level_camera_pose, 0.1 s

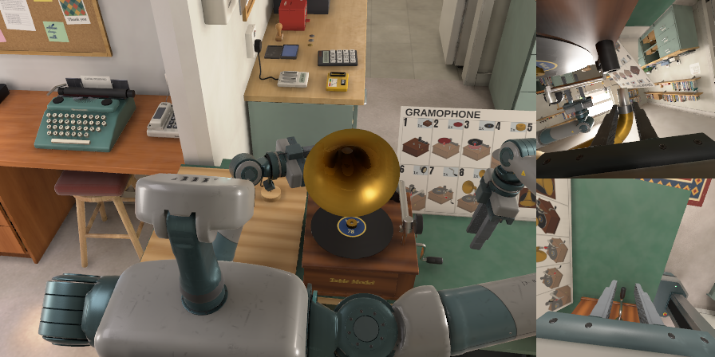R 444 968 844, -17 99 2, -12 0 -99, 40. L 149 825 1010, 96 7 27, -27 -11 96, 34. Base. Camera 1940, -4 66 75, 100 6 0
R611742461483599502488500401040 L537706502596507527473489596034 B500500500

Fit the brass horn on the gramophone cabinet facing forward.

L542713501597511522478499597024
